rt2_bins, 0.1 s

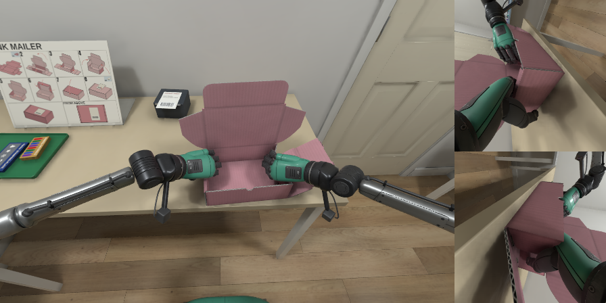R 513 -163 809, 82 5 -56, -6 100 1, 0, tips 10 42 124, 21 57 126, 3 54 125, -12 53 121, -28 52 109. L 493 54 809, 59 2 -81, -9 100 -4, 22, tips 15 -28 124, 21 -66 125, 4 -66 125, -12 -66 122, -28 -68 109. Base. Head -2 41. Camera 137 -2 1290, 67 -2 -74, -3 -100 0

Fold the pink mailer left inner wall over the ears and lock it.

0 128 128 128 128 128 128 255 128 128 128 128 128 128 128 128 128 128 128 128 128 128 128 128 127 128 128 129 129 191 128 129 128 128 126 128 128 126 128 128 127 128 128 127 128 128 128 128 128 128
